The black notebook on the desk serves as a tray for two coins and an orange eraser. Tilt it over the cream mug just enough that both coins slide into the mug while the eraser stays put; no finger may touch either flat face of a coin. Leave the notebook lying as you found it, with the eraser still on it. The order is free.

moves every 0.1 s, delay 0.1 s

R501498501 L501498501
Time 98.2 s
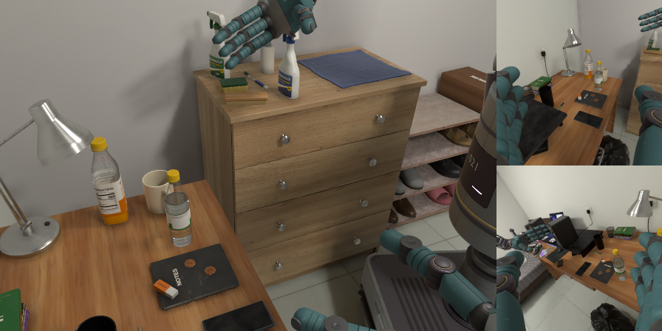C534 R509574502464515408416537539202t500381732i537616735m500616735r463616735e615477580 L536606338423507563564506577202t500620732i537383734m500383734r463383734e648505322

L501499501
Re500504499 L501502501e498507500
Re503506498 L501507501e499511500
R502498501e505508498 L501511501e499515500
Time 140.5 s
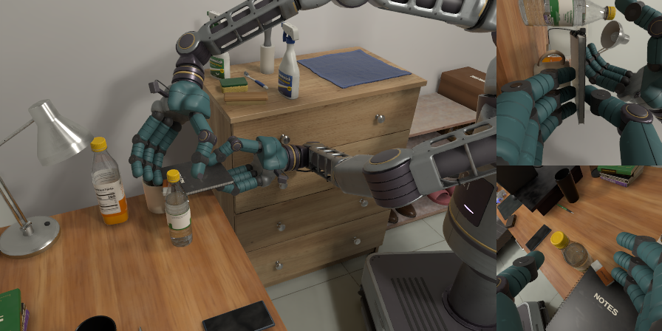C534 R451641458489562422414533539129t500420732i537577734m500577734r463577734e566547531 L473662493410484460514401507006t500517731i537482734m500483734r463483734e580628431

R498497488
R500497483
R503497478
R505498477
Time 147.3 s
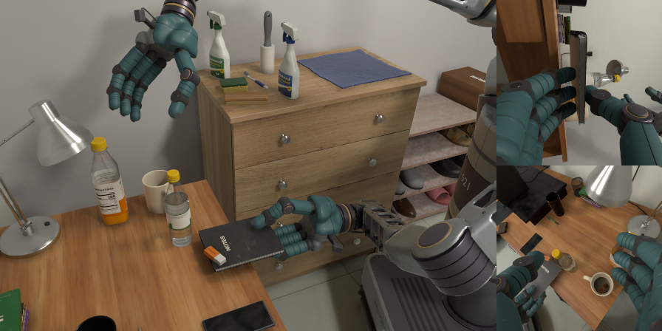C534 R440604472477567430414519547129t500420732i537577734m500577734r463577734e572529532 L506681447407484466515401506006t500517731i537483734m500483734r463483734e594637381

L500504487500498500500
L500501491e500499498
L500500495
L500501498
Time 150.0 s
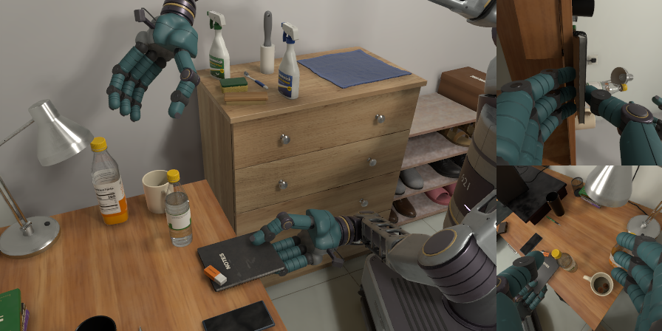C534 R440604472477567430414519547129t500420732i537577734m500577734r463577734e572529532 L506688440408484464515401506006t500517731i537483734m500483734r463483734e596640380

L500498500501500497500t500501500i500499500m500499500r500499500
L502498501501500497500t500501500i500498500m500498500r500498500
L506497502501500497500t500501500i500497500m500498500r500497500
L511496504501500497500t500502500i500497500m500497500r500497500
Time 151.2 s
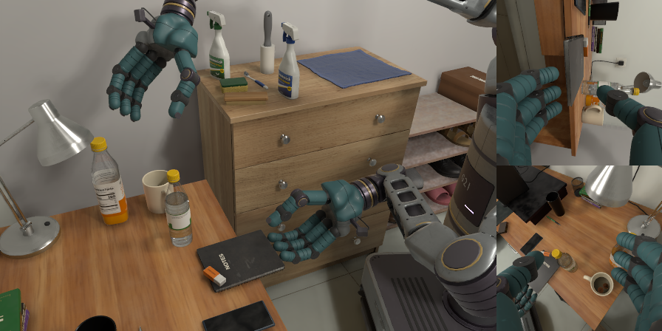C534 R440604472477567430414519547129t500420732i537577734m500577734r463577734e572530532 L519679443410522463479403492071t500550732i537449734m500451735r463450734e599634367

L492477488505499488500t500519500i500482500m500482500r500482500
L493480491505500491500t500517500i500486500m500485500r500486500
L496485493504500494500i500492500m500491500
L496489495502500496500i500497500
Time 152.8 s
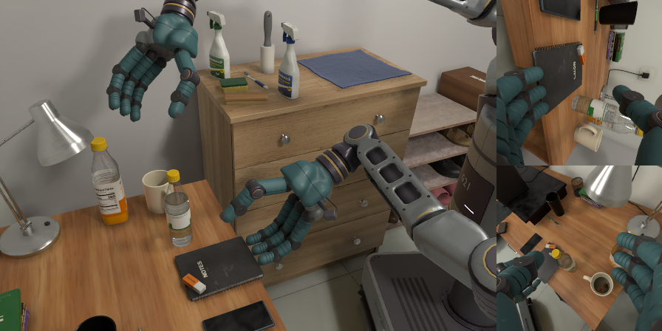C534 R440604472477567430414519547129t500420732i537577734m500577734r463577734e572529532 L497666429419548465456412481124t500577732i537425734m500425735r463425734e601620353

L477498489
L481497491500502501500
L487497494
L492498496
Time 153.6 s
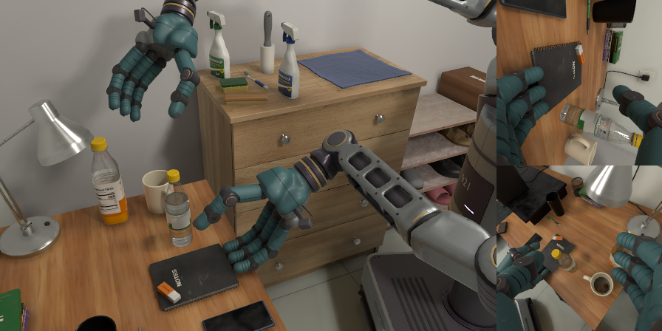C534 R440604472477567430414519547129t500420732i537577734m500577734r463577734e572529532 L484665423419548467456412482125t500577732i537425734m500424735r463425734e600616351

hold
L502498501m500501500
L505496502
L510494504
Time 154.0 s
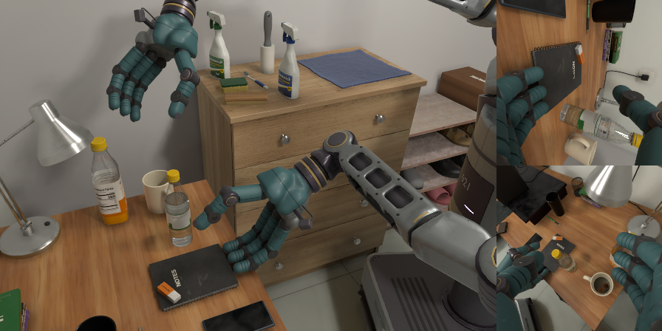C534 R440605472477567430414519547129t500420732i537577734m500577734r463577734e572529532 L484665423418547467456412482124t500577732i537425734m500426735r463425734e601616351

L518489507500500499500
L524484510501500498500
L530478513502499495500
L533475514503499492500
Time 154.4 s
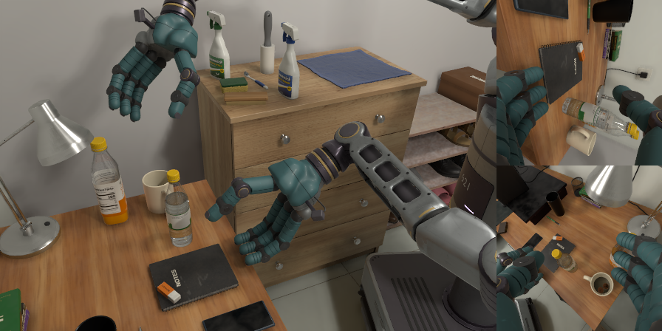C534 R440604472477567430414519547129t500420732i537577734m500577734r463577734e572530532 L492661427419549468454413481124t500577732i537425734m500426735r463425734e601615350

L531475513503499491500
L526479511503499492500
L518485508502499495500
L511490505500499497500
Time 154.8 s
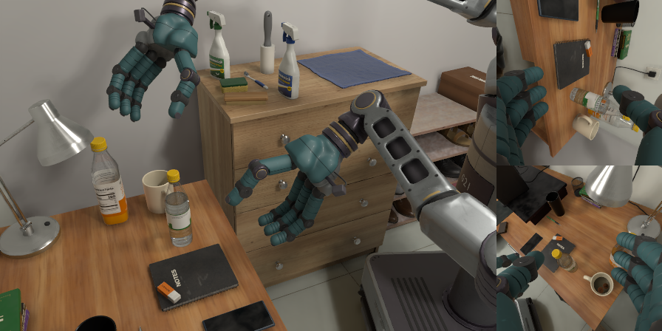C534 R440604472477567430414519547129t500420732i537577734m500577734r463577734e572530532 L505652432425560471445420477124t500578732i537425734m500426735r463425734e599613350

L506494503
hold
L501498501500499500500
hold
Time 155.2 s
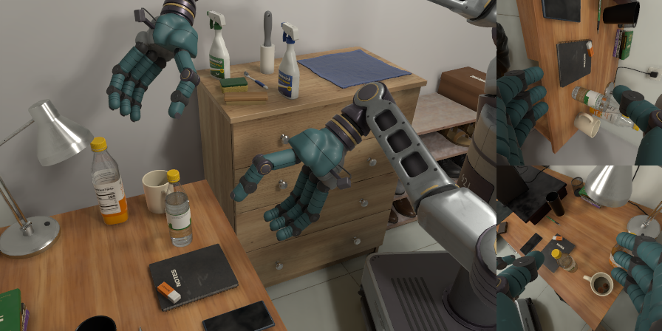C534 R440605472477567430414519547129t500420732i537577734m500577734r463577734e572530532 L507650433427561470443421477124t500578732i537425734m500426735r463425734e598612352

hold
L501499500
hold
hold
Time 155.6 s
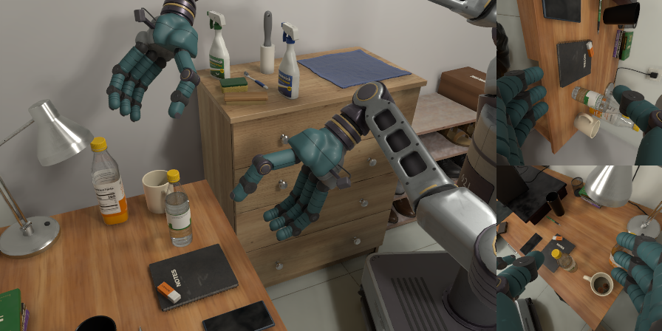C534 R440604472477567430414519547129t500420732i537577734m500577734r463577734e572529532 L507650433427561470443421477124t500578732i537425734m500426735r463425734e598612352

hold
hold
hold
hold
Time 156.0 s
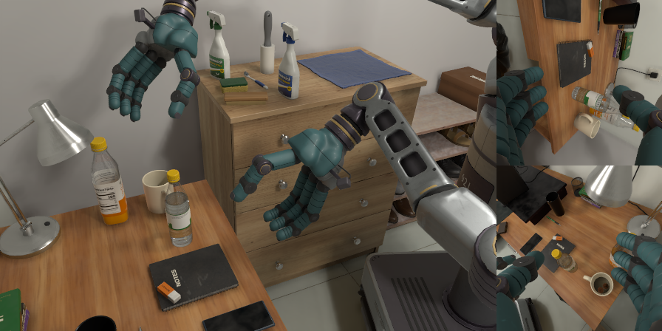C534 R440604472477567430414519547129t500420732i537577734m500577734r463577734e572529532 L507650433427561470443421477124t500578732i537425734m500426735r463425734e598612352

hold
hold
hold
hold
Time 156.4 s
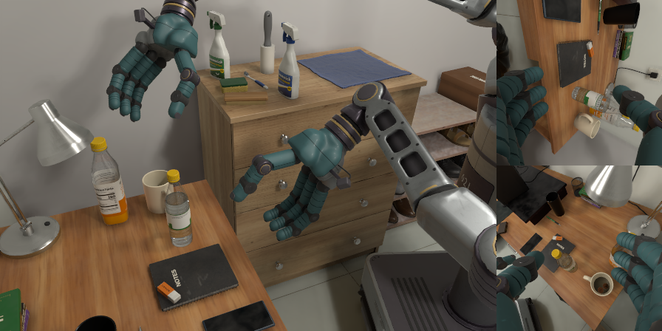C534 R440604472477567430414519547129t500420732i537577734m500577734r463577734e572529532 L507650433427561470443421477124t500578732i537425734m500426735r463425734e598612352

done
